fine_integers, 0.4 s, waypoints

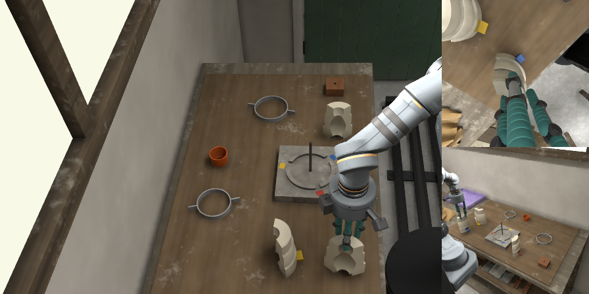R 413 335 173, 1 0 -100, -14 -99 0, 36. Base. Camera 493 1037 1290, 18 -65 -74, -98 -13 -12
41320,33481,17313,-31306,2170,-80,3574,0,0,0

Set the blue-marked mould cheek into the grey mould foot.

42547,18110,22034,-30522,7327,-91,106,-1,-3,0
